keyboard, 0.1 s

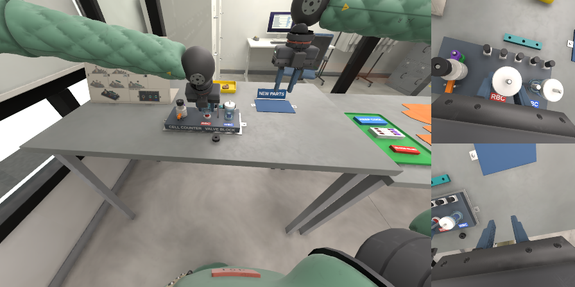R 233 205 489, 0 100 0, 100 0 -8, 34. L -37 293 509, 4 87 50, 100 0 -8, 38. Camera 1228, 0 69 72, 100 0 0

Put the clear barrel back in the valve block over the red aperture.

L> f5 x6
